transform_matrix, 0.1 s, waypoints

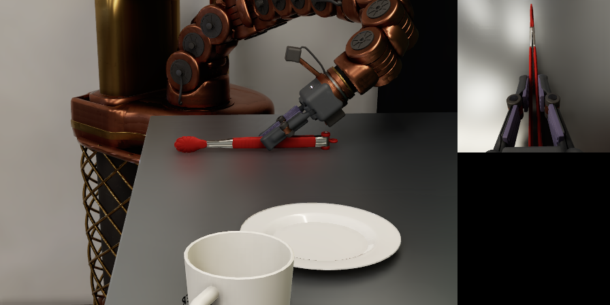R 563 -331 23, -53 -58 -62, -74 68 -1, 12. Camera 1374 -1300 409, -65 69 -31, 73 68 0
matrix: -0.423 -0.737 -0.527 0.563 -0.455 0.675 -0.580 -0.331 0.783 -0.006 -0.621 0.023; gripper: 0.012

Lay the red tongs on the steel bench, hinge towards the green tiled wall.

matrix: -0.420 -0.737 -0.529 0.563 -0.454 0.676 -0.581 -0.331 0.786 -0.003 -0.618 0.022; gripper: 0.050
